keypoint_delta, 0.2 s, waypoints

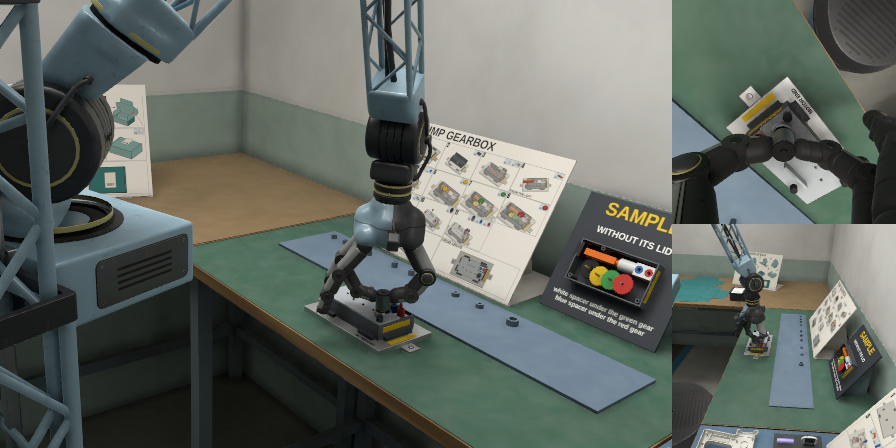R 105 510 1141, -1 100 2, -100 -1 6, 17, tips 0 -22 157, 30 95 176, 0 19 159, -30 95 176. Camera 579, 2 32 95, 100 -5 0

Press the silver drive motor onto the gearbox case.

R500502500486500501515500499t500513493i500500500m500478488r500500500
